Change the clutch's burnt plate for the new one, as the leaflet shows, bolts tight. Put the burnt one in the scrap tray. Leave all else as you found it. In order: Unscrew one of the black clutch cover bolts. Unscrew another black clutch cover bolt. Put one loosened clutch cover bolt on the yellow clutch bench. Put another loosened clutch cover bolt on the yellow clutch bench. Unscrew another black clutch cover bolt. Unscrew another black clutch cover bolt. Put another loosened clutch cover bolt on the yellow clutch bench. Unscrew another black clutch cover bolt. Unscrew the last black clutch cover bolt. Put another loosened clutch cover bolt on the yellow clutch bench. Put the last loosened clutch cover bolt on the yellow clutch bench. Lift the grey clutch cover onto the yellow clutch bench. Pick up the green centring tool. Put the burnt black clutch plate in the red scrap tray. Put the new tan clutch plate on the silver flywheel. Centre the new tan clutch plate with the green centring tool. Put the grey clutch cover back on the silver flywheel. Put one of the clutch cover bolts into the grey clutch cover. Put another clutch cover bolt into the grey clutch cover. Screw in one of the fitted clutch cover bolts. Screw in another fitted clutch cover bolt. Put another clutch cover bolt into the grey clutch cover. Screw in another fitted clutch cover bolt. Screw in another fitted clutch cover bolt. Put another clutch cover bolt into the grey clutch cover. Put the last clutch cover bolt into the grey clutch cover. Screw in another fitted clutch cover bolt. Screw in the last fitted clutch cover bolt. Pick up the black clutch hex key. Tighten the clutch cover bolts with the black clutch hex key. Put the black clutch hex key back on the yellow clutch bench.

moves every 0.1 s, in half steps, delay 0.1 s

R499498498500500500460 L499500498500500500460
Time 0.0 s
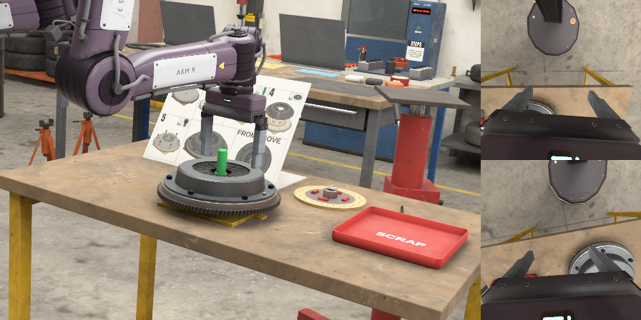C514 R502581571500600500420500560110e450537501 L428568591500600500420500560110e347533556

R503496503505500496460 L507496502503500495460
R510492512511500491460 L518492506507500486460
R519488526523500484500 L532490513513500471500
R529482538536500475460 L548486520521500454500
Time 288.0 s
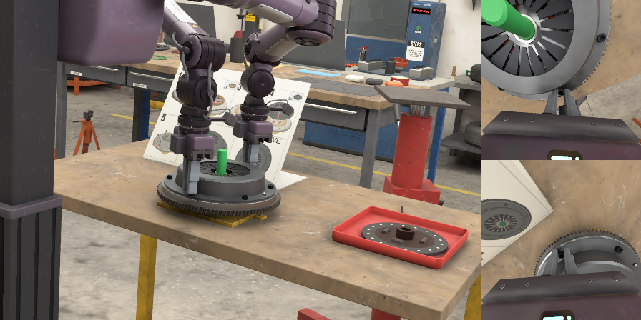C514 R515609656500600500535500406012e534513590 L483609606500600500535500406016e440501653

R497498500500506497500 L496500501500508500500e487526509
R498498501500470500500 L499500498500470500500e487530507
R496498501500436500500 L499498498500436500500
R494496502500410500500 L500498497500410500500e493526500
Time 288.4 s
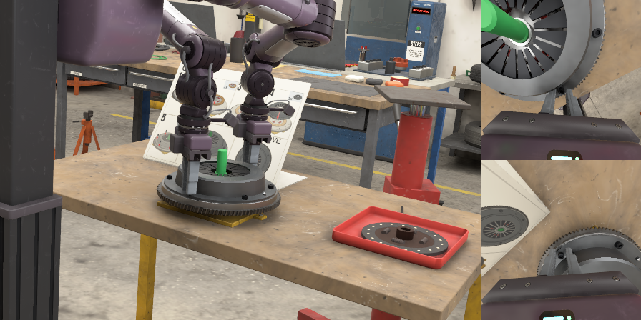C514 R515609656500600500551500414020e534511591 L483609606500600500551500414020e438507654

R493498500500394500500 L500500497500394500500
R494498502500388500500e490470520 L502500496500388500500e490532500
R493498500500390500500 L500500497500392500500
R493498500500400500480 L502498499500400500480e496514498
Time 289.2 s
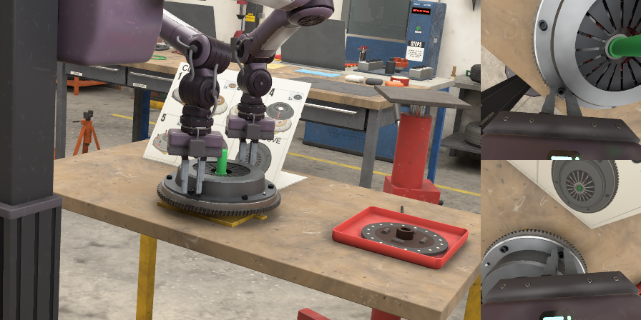C514 R514609657500600500599500517011e532502595 L484609605499600500599501517013e437513654

R502498499500564500500 L496500501500564500500
R503498498499592498500 L496500501500592500500e504482502
R503498498500606500500 L494500502500606500500
R502498496502610499500 L494500502500610497500
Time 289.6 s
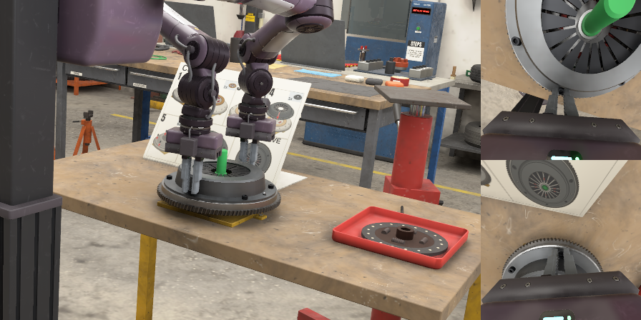C514 R514609657500600500593500463011e533506594 L483609605499600500593501463010e438509654

R502498496502608499500 L495500503499608498500
R502498496500600500510 L495500503500600500510e508476497
R499498496500574500500 L495500503502574499500e498502501
R499498498500544500500 L497500502500544500500
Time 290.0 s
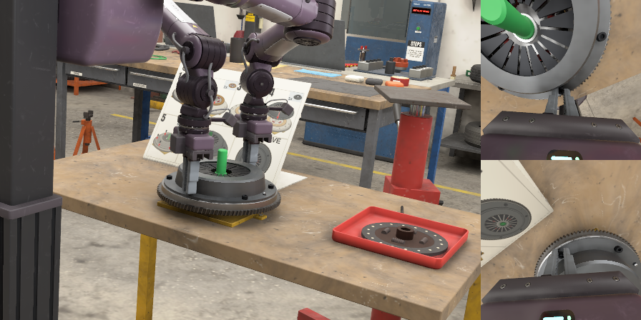C514 R515609656500600500540500408011e534512590 L482609606500600500540500408010e440503653

R497498500500508500500 L497500500500508500500
R496500498500472500500 L499498498502472499500
R496498501500436500500 L500498497500436500500
R494498502500408500500 L499500496500408500500
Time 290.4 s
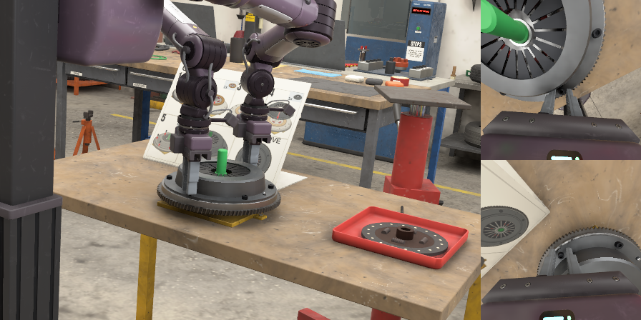C514 R515609656500600500551500414021e534512591 L483609606500600500551500414020e439506654

R492498503500394500500 L499500496500394500500e488530504
R492498503500388500500e489470523 L500498497500388500500
R493498500500390500500 L502498499502392499500
R494498499500400500480 L500500497502402499480e493520500
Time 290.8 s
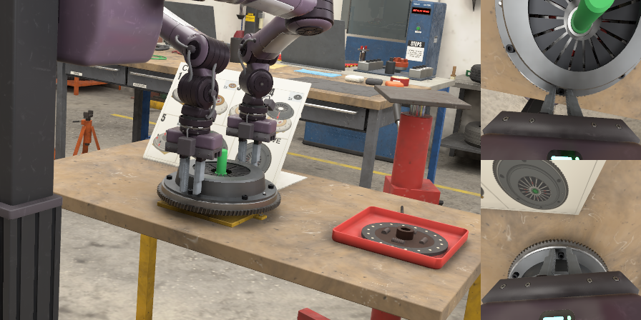C514 R514609657500600500595500470021e533507593 L483609605500600500595500470020e437511654

R496498498500426500500 L500498497500424500500
R496496498500456500500 L500498500500454500500e503496498
R496498498500494500500 L499500498500494500500e508474501
R502498499502530499500 L497498500500530500500e510472500
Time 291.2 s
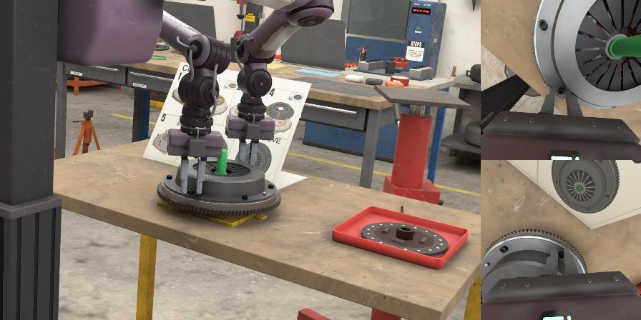C514 R514609657500600500599500515012e532503595 L484609605500600500599500515013e437512654

R502498499502564499500 L496498498500564500500
R503498498500590500500 L494498499500590500500e506480501
R503498498500606500500 L493498500500604500500
R502498496500612500500 L493498500500612500500
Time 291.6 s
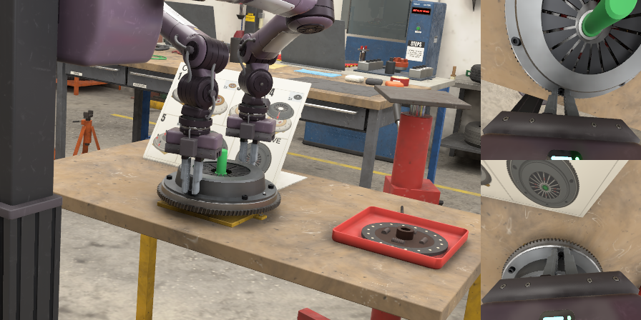C514 R515609657500600500588500453012e533508592 L483609605500600500589500454012e439507654

R502498496500608500500 L494498502500610500500
R501498494500598500510 L494498502500598500510e504480499
R499498496500574500508 L494498502500574500508
R499498498500548500500 L496498501500548500500e497506502
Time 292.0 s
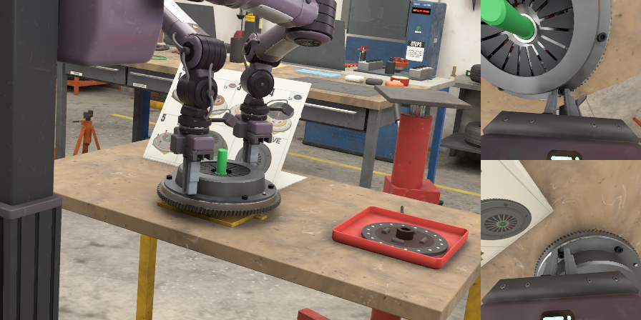C514 R515609656500600500535500406012e534513590 L483609606500600500535500406012e441502653

R499498498499524498500 L496498501500524500500
hold
R496498501500500500500
hold
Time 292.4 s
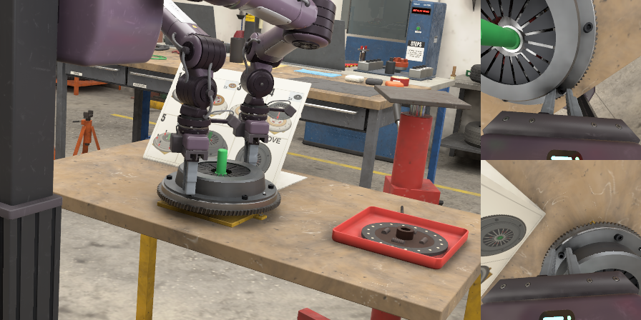C514 R515609656500600500525500403020e534513590 L482609606499600500525500403020e440503653

hold
R498500497
hold
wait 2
R497498500500484500500 L499498498502484499500
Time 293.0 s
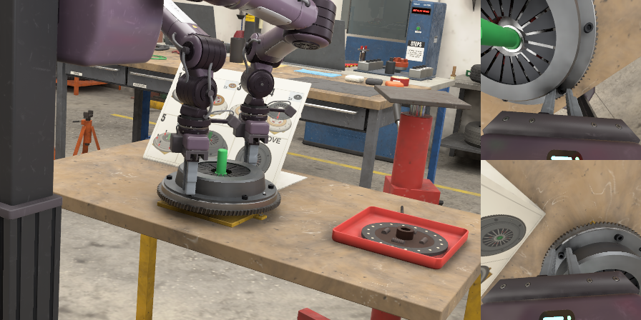C514 R515609656500600500525500403020e534513590 L482609606499600500525500403020e440503653

R496498501500462500500 L499498498502462499500
R494498502500434500500 L499500498499434498500
R494498502500410500500e493474517 L498500497499410498500
R495496503500396500500 L499498496500396500500
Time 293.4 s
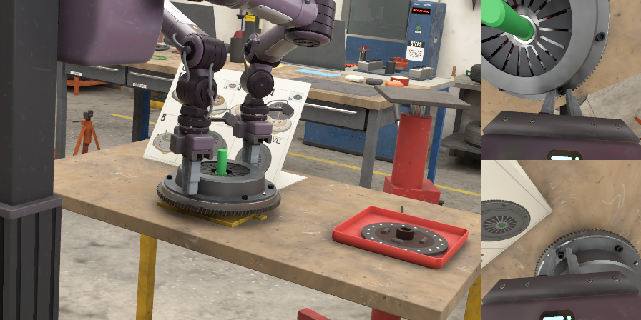C514 R515609656500600499552500414020e534512591 L483609606500600500552500415020e438506654

R494496502500388500500 L500498497500390500500
R493498500500392500500 L502500496500392500500e492528499
R493498497500402500480 L500500497500400500480e500506497
R494498499500424500500 L500498500500424500500
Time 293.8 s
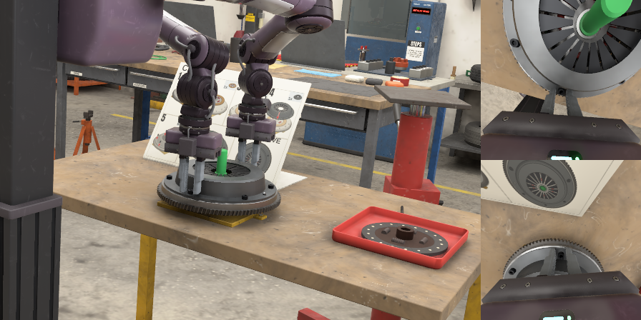C514 R514609657500600499598500479020e533505594 L483609605500600500598500480020e436514654

R497498500500454500500 L500498500500456500500
R496498498500494500500 L497500500500494500500
R502498499500530500500 L496500498500528500500
R502498499500564500500 L496500498500564500500
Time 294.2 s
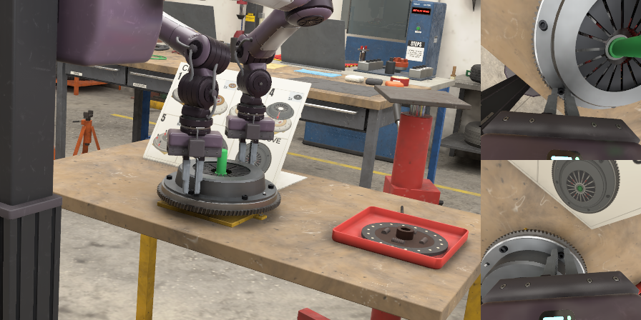C514 R514609657500600499599500511012e532504595 L484609605500600500599500512012e436514654

R503498498502590499500 L494500499500592500500
R503498498502606499500 L494500499500606500500e514458500
R502498496500612500500 L493500500500610500500
R502498496500610500500 L494500502502608499500
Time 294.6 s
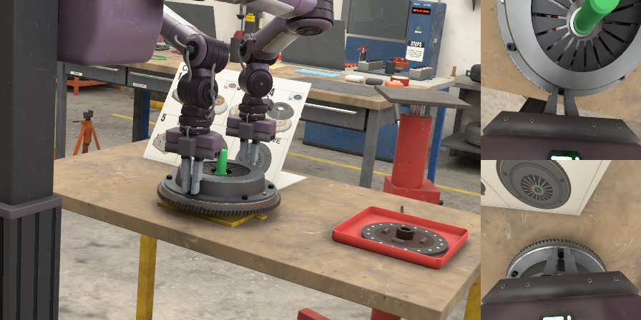C514 R515609657500600500583500444012e533509592 L483609605500600500583500444012e439506654

R501498494500600500510 L494500502502600499510e504484499
R499498496500574500508 L494500502500576500508
R498498497500544500500 L496500501500546500500
R497498500502506499500 L496500501500506500500
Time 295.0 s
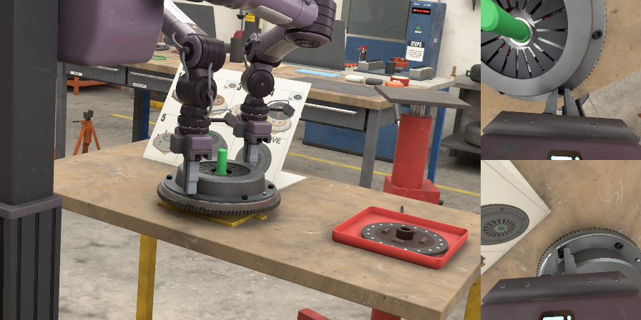C514 R515609656500600500535500406012e534513590 L483609606500600500535500406012e440503653

R496498501500472500500 L496500498500470500500
R496498501499436498500 L499498498500436500500
R494498502500410500500e493474517 L500498497500410500500
R494498502500394500500 L500498497500394500500
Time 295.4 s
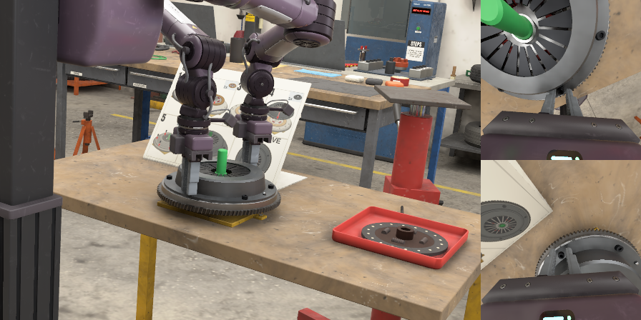C514 R515609656500600500559500419020e534510591 L482609606500600500559500419020e438507654

R494498502500388500500 L500498497500388500500
R493498500500392500500 L500500497501392502500
R493498500500402500480 L502500499501402502480e501512494
R494498499500426500500 L502500499502426499500
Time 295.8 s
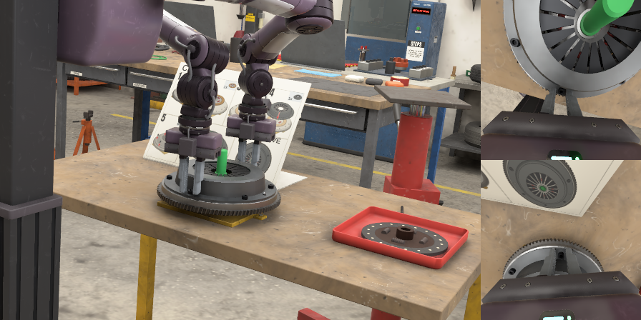C514 R514609657500600500598500480020e533506594 L483609605500600500598500480020e436514654

R496498498500454500500 L502498499502454499500
R496498498500492500500 L497498500500492500500
R499498498500528500500 L497498500500530500500
R502500499500564500500 L494498499500564500500e510474500
